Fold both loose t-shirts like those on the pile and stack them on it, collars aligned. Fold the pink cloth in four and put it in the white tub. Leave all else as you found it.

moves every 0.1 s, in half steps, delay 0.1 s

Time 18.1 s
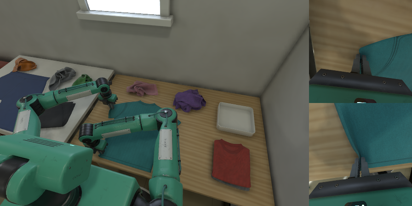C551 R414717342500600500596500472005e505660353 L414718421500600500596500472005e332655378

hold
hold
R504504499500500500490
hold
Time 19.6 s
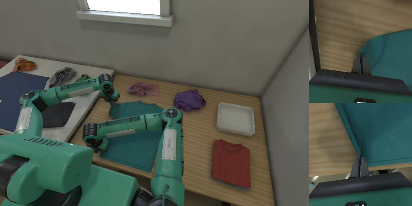C551 R416714341493600502596507472004e512660352 L419708419494600502596507472005e338651381

R513482495503500512500 L532454488503500512500
R513482495505500511500 L536454489503500512500e548472519
R513484495505500511500 L540458488503500514500e554468519
R515484492503500514500 L546460484503502514500e561466520
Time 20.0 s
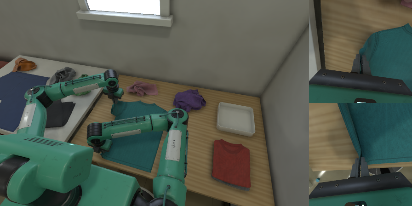C551 R418710341485599504595516473004e518660351 L426698418485599504595515473005e347646385

R517486494503500514500 L549464483503500514500e562456515
R519486493503500514500 L551468483503500514500e569446513
R518488491503500514500 L553474482503500514500e570442509
R519490493503500514500 L555480482505500513500e578438505
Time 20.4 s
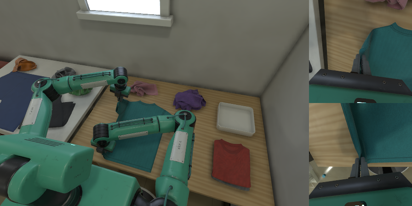C551 R422707340476597507593525473004e526661349 L436691415475597507593526473005e360636388

R519492493503500514500 L557484481505500513500e583446502
R519494493503500514500 L557492481503500514500e590454498
R519496493504500516500 L557498481503500514500e585468495
R519498493503500514500 L555504482505500513500e585480493
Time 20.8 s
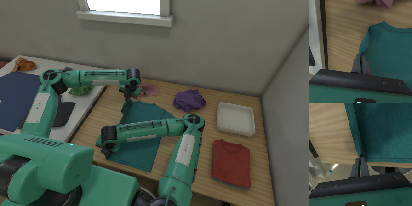C551 R426706338466594510590535474004e535663345 L448688411466593509590536474005e377624388

R519500493503500514500 L553510482503500514500e588480488
R517502494503500514500 L551516483503500514500e587488486
R517506494503500514500 L549520483505500513500
R513506495503500514500 L546526484505500513500
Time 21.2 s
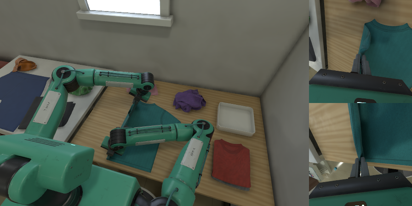C551 R430706337457589512586545475004e545667340 L460690408456589512585546475005e395619386

R511508495503500514500 L540530488503500512500
R511510493505500511500 L536534489503500512500
R511510493505500511500 L532536490505502511500
R509510496503500512500 L528538489504502509500
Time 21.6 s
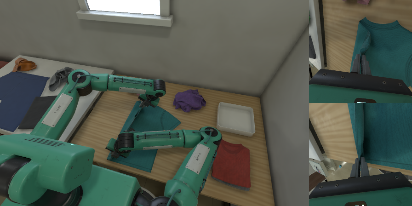C551 R433708336448584515581554477004e552672333 L469697405448584514581554477005e410624383

R507512496502500510500 L524538490502500510500
R505512497502500510500 L521538493502500508500
R503512497502500508500 L517538494504500507500
R503514497502500508500 L513538495504500507500e535532485
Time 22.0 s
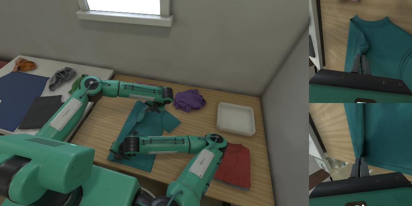C551 R435710336442580517577560478004e558677327 L475705403442580516576561477005e420631380

R501514498501500506500 L509536496501500506500e535526485
R500508498501500504500 L505522497e520518491
hold
R498498499
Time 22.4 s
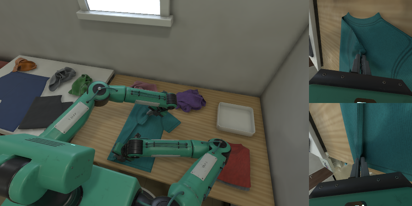C551 R436713335439577517574564478004e561680322 L478713402438577517574564478005e426636377

hold
L498498499
hold
R496500501 L496500501
hold
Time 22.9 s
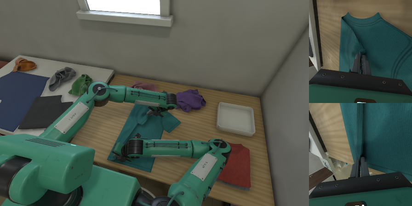C551 R436713335439577517574564478004e561680322 L478713402438577517574564478005e426636377

R496500499
Re502494501
hold
hold
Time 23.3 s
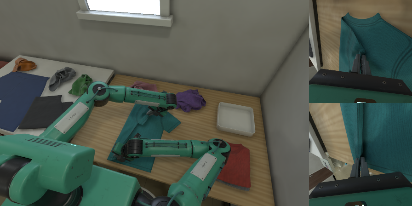C551 R435713336439577517574564478004e561680323 L477713403438577517574564478005e426636377

hold
R498496499500500500510 L498496499500500502505
R500494498500500500515 L498494499500500502514
R500494498 L498494499
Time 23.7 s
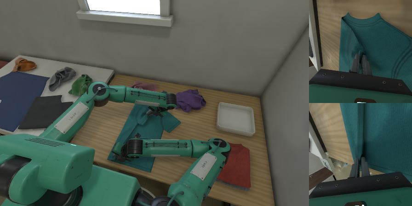C551 R435713336439577517574564478014e561679323 L477713403438576517573564478010e426636377

R500494498500500500509 L500494498500500498509
L500494498
R501496498 L500494498
R503496497 L503494495
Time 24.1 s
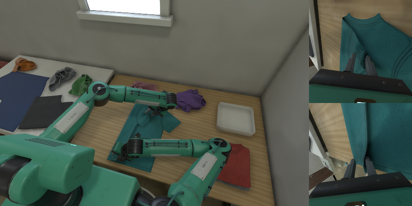C551 R436712336438577517574564478028e561679323 L478712403438577517574564478028e426636377

R507496496 L511496493
R513496495 L517496494
R518496491 L523496492
R520496491 L527496491
